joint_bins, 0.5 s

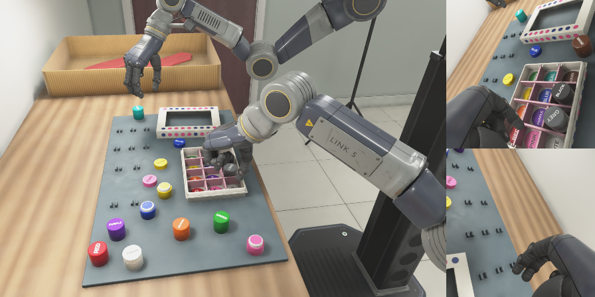R joints 16 56 -10 63 35 -91 -39, 642 -218 111, 0 0 -100, 77 64 0, 40, tips 15 19 124, 24 74 125, 6 74 125, -9 40 66, -21 39 59. L joints 51 60 -79 106 61 -70 2, 478 111 75, 0 0 -100, -71 71 0, 24, tips 15 -20 124, 15 -74 125, 7 -43 73, -10 -40 65, -22 -39 59. Torso joints 521. Base. Camera 591 648 513, -15 -80 -57, -99 17 3

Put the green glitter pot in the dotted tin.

128 127 128 128 128 129 128 105 128 128 128 128 128 128 128 128 128 128 128 128 128 128 128 158 131 136 98 163 131 65 64 128 128 128 128 128 128 128 128 129 128 128 129 128 128 128 129 128 128 128
